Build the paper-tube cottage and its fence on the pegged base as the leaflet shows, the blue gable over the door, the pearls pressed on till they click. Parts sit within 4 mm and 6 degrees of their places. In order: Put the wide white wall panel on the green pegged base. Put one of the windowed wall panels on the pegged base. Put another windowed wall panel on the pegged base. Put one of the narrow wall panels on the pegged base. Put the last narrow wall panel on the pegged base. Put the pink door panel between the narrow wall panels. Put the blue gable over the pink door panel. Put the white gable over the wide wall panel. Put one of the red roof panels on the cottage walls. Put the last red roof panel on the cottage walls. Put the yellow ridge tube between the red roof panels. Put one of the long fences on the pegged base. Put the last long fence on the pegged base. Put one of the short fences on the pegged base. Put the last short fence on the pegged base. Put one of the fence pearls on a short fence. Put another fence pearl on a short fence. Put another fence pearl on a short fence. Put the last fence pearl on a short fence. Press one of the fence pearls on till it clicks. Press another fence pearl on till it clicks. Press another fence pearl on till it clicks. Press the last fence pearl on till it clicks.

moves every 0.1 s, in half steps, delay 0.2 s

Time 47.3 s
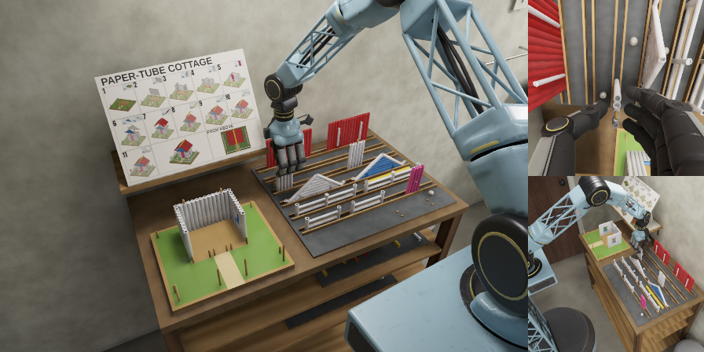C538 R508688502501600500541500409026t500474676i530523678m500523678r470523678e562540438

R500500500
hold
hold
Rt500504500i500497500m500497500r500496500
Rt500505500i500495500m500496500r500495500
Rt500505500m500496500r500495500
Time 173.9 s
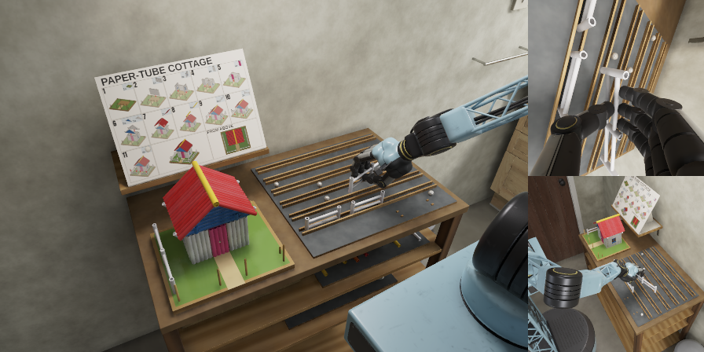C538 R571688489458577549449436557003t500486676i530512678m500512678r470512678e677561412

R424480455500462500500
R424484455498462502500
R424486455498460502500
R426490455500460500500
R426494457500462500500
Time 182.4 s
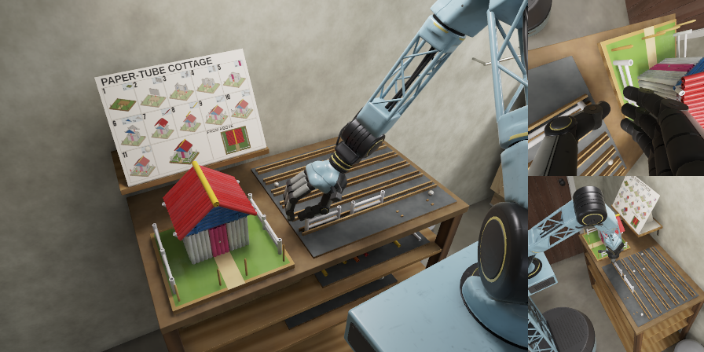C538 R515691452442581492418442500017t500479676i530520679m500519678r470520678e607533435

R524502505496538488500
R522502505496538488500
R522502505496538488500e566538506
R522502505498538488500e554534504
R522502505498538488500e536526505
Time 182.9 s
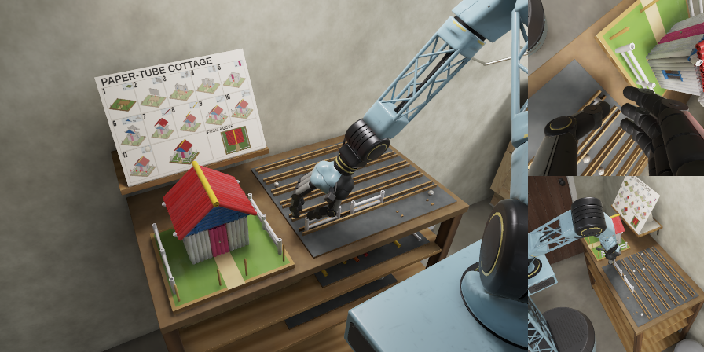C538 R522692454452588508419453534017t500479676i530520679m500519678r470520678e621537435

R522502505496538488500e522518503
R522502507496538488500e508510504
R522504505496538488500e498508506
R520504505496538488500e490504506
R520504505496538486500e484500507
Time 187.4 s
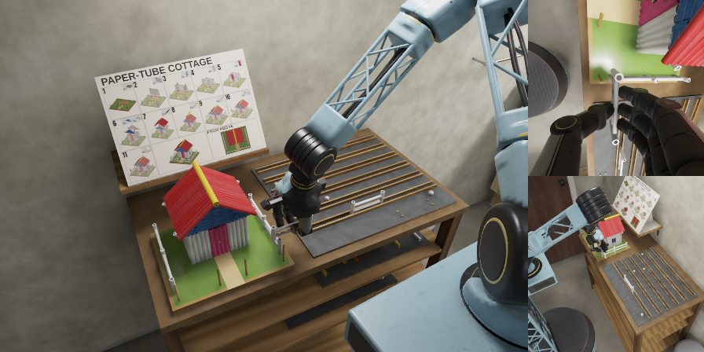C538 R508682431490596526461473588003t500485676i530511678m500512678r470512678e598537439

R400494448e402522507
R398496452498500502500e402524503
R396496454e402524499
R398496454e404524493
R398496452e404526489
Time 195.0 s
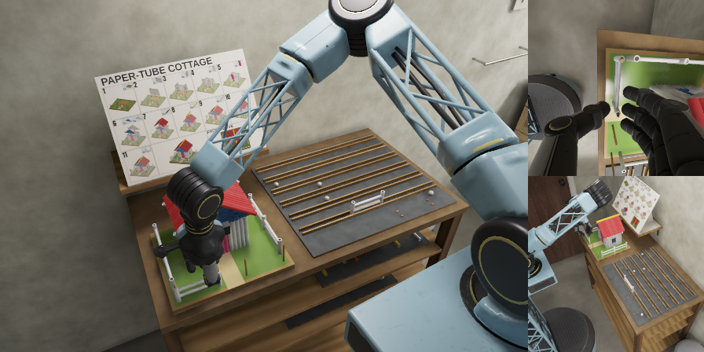C538 R458688401493598517461482590018t500478676i530519678m500519678r470519678e543557441

R600494548e597468513
R598494547502500500500e596468509
R598494551502500500500e598470505
R596498553502500502500e600472500
R596498555e600474494
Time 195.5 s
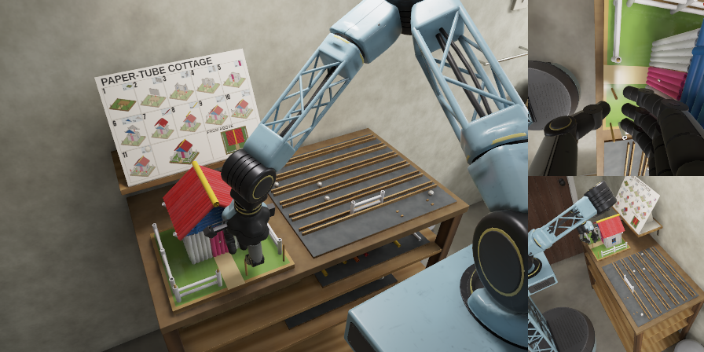C538 R483686413492598519461480590018t500478676i530519678m500519678r470519678e566548444

R596500555502500500500e600476490
R594502557e598480489
R594504557502500500500e596482485
R592506559e593484483
R592506561502500500500e591486479
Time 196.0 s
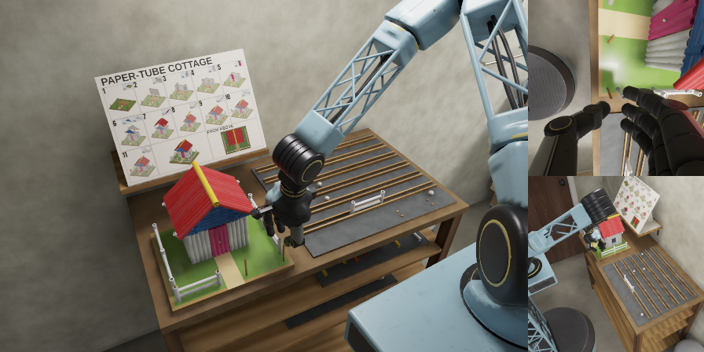C538 R507686427491598520461478589018t500478676i530519678m500519678r470519678e592542442

R590508563e587488477
R588510563504502500500e583490475
R588510565e579492473
R588510565502500502500
R588510565502500502500
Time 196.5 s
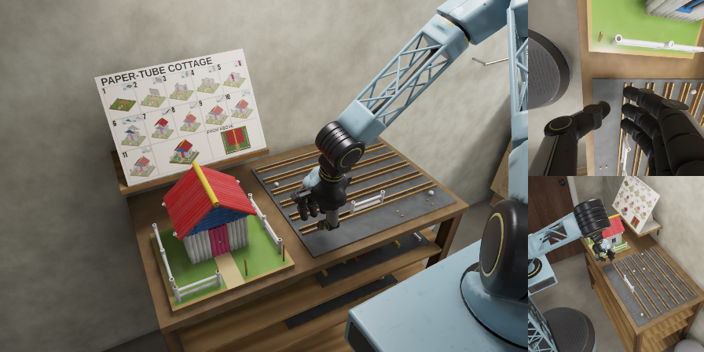C538 R531688443491597522461476589018t500478676i530519678m500519678r470519678e616539437

R588510563
R586510563504500500500e561496472
R588510565e559500472
R590512565e555500472
R588510565502500500500e549500472
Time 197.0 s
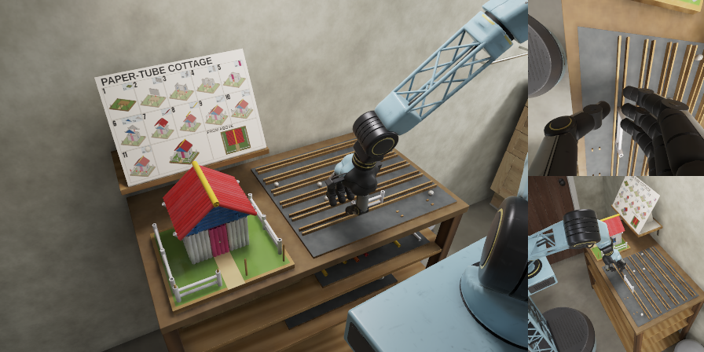C538 R551690458490597523461475589018t500478676i530519678m500519678r470519678e634537429

R576508555
R562506544
R537504527502502500500
R516502513
R502500502502500500500
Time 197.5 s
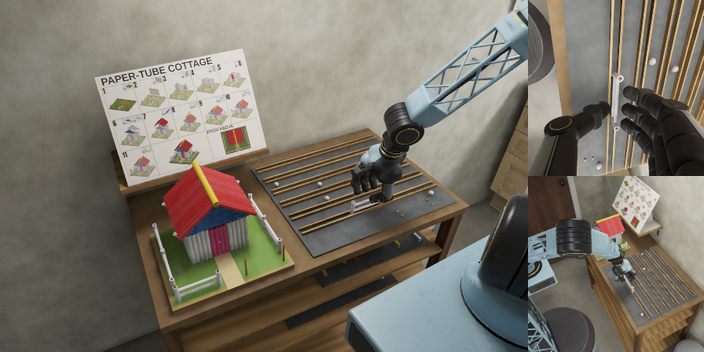C538 R573693473490597524461474588018t500478676i530519678m500519678r470519678e645537423

hold
hold
R496522504
R494544510
R493554514
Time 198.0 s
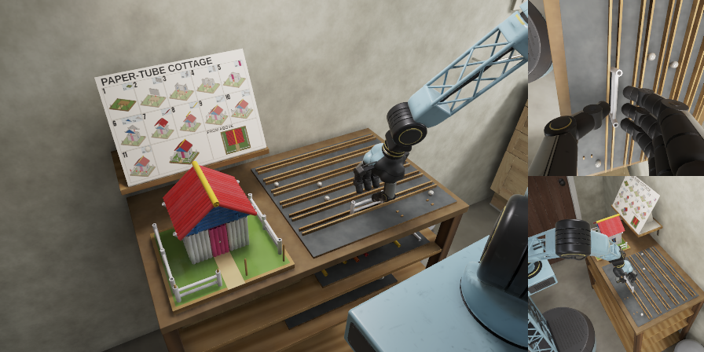C538 R574693474490596525461473588018t500478676i530519678m500519678r470519678e646537422

R496544512502500500500
R498526504
R500510502
hold
hold
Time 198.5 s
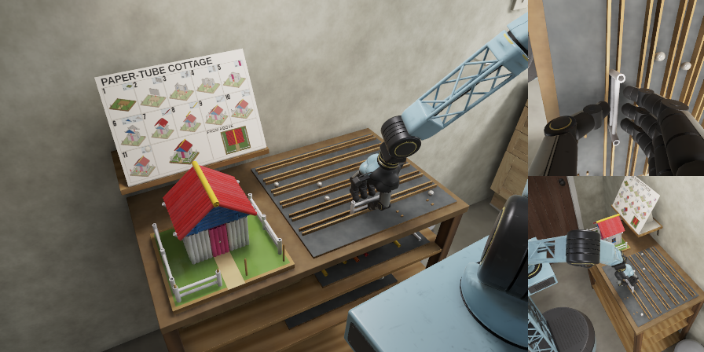C538 R573703476490596526461473588018t500478676i530519678m500519678r470519678e646547429

Rt500502500i500498500m500498500r500498500
Rt500505500i500494500m500495500r500495500
Rt500505500r500495500
Rt500505500i500494500m500495500r500494500
Rt500505500i500494500m500495500r500494500
Rt500505500i500494500m500495500r500494500
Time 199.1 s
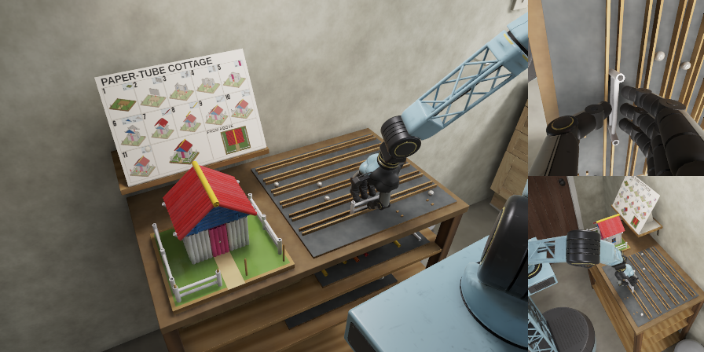C538 R573703476490596526461472588011t500482676i530515678m500516678r470516678e646547429

Rt500501500i500499500m500495500r500499500
Rt500504498i500497498m500499499r500498498
Rt500508496i500496497m500497498r500496497
Rt500513494i500493497m500495497r500494497
R498496500r500494498
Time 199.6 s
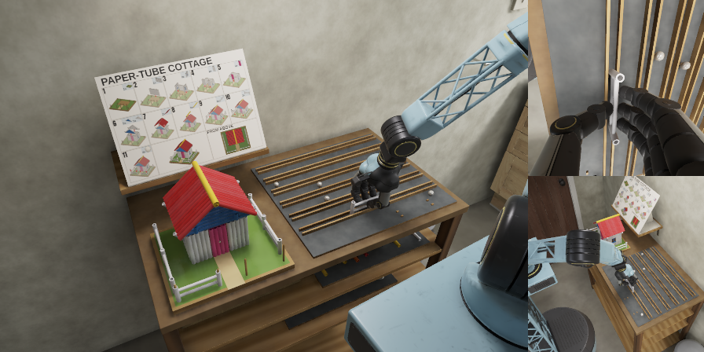C538 R573703476490596526461472588005t500483677i530512679m500512679r470512679e646547429

R498474498r500494498e498478488
R494452496e491456476
R475446483e481452479
R451458464e472464491
R428470449e464480505
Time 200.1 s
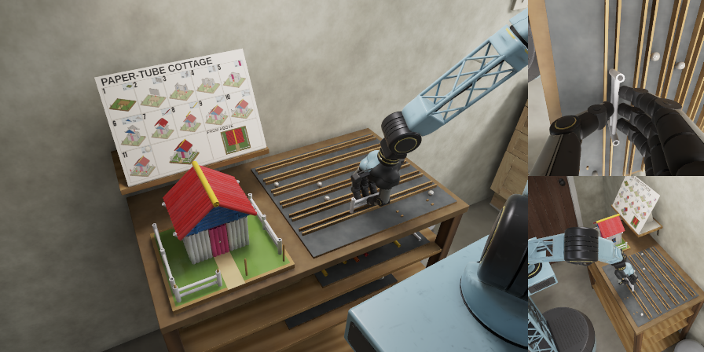C538 R572698476490596526461472588004t500485676i530511678m500512678r470512678e646543427

R416476439498500500500e457490516
R410482435
R408482433
R408482433
R410482435e439500526
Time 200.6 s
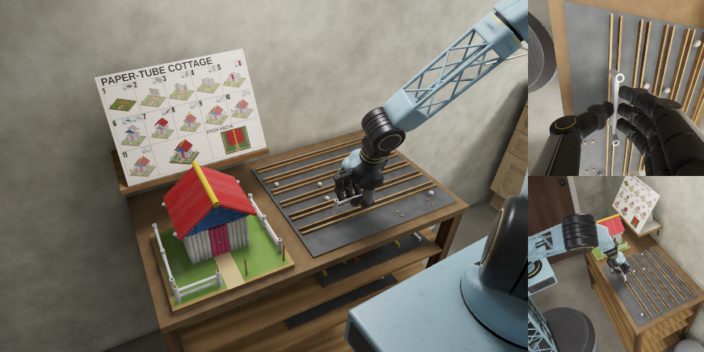C538 R555690464490596525462473588004t500485676i530511678m500512678r470512678e636537428

R410482435e437504526
R410482435e431506526
R410482433
R408482433498498500500
R408482435
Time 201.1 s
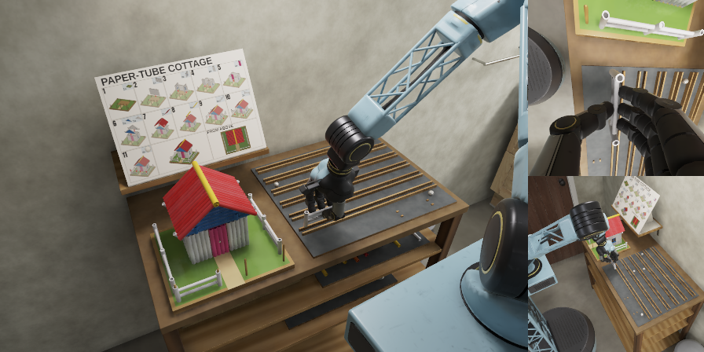C538 R531686447490596526462473588003t500485676i530511678m500512678r470512678e620537435

R408480435e415504517
R410482435498500502500e414508513
R412482435e412510509
R418484441e414506505
R426488447e422508505
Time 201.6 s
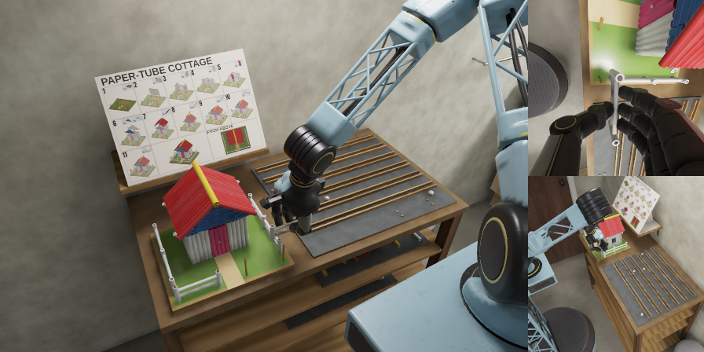C538 R510681432490596525461473588003t500485676i530511678m500512678r470512678e597538440

R449504464e440516506
R473520481e462524511
R492518492e482520509
hold
R500500500
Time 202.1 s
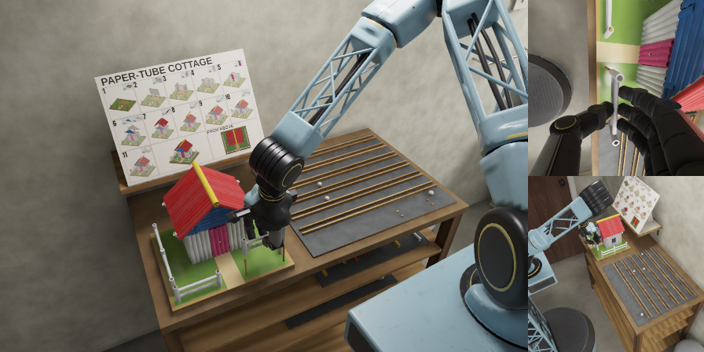C538 R491681419489596524461473588003t500485676i530511678m500512678r470512678e580541441

hold
hold
hold
R502502500498502498500
R500506502496502496500
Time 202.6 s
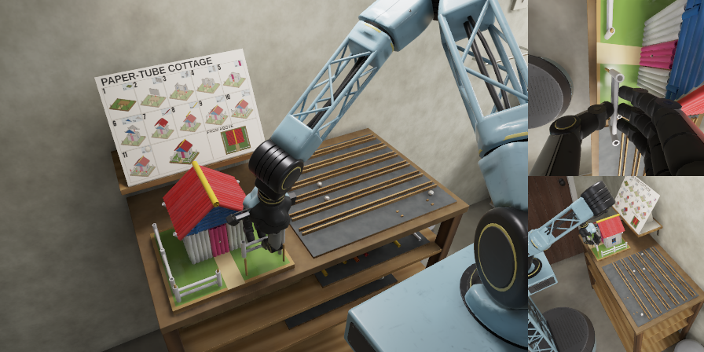C538 R491682419489596524461473588003t500485676i530511678m500512678r470512678e579542442

R500510504496502496500
R500510504496500498500
R500512504496500498500
R500512502
R500512500
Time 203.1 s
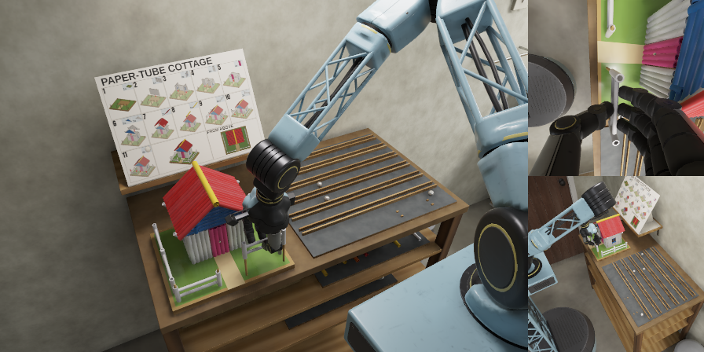C538 R491683419491597522462477589003t500485676i530511678m500512678r470512678e579543443

R500512500
R502512500
R500512500
R500512500
R500512500
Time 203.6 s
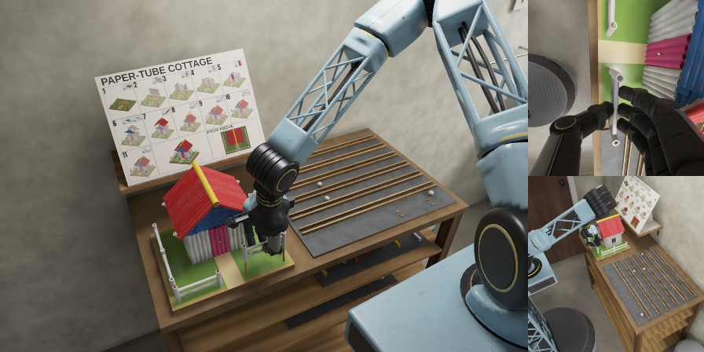C538 R491687420492598521462478590003t500485676i530511678m500512678r470512678e578546444

R500512500
R500510500
R500512500
R502512500e500514508
R500512500
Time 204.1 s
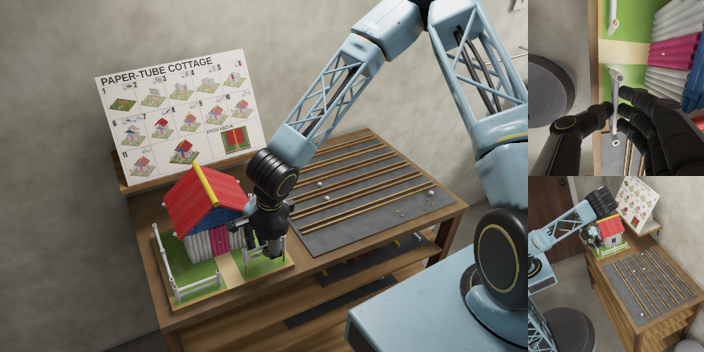C538 R491689420492598520462478590003t500485676i530511678m500512678r470512678e577548445

R500512500
R500512500
R500512500
R500510500
R500512500
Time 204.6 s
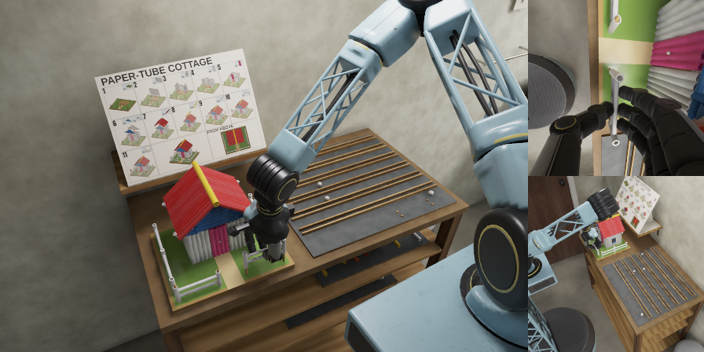C538 R491693420492598521462478590003t500485676i530511678m500512678r470512678e576551447

R500512500
R500512500
R500512500
R500512500
R500512500
